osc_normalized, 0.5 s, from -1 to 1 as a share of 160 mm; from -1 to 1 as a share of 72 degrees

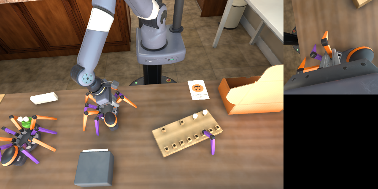R 459 -211 70, -4 36 -93, 99 12 0, 12. Base. Camera 876 -66 687, -59 -3 -80, 4 100 -7

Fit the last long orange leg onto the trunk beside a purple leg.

[-0.004, 0.000, -0.044, 0.000, 0.000, 0.000, 1.00, 0.000, 0.000, 0.000]
